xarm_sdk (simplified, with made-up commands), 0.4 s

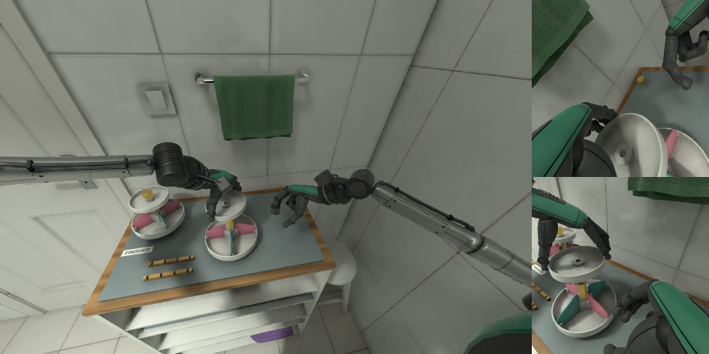R 434 -121 165, -17 55 -82, 95 31 1, 36, tips 15 21 125, 24 72 125, 7 72 126, -10 40 66, -22 39 60. L 494 31 185, 3 -2 -100, -82 57 -4, 96, tips 15 16 121, 21 -111 122, 4 -109 124, -13 -104 121, -28 -102 104. Base. Camera 114 -16 553, 79 -15 -60, -17 -98 1
right.set_servo_cartesian([434.2, -120.6, 164.7, 179.1, -34.8, 108.8])
right.set_gripper_position(318)
right.move_thumb(14.9, 21.0, 124.5)
right.move_index(24.3, 72.1, 125.3)
right.move_middle(6.6, 71.8, 125.7)
right.move_ring(-9.8, 40.4, 66.2)
right.move_little(-21.6, 39.2, 60.0)
left.set_servo_cartesian([494.3, 30.6, 185.2, -177.9, 0.1, -125.0])
left.set_gripper_position(850)
left.move_thumb(14.7, 15.9, 120.7)
left.move_index(21.3, -110.9, 122.0)
left.move_middle(4.1, -108.9, 124.2)
left.move_ring(-12.6, -103.6, 121.1)
left.move_little(-28.0, -101.6, 103.5)
base.move(0.0, 0.0, 0.0)

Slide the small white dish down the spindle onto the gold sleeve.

right.set_servo_cartesian([434.6, -120.8, 164.6, 179.1, -34.8, 108.8])
right.set_gripper_position(320)
right.move_thumb(14.5, 21.4, 124.5)
right.move_index(24.3, 71.5, 126.0)
right.move_middle(6.6, 71.9, 125.7)
right.move_ring(-9.9, 40.6, 66.3)
right.move_little(-21.4, 39.2, 60.0)
left.set_servo_cartesian([487.6, 28.6, 176.4, -178.4, 0.1, -125.1])
left.move_thumb(11.8, -2.4, 124.0)
left.move_index(20.2, -94.8, 127.0)
left.move_middle(4.0, -99.8, 125.4)
left.move_ring(-11.7, -97.7, 122.1)
base.move(0.0, 0.1, 0.0)
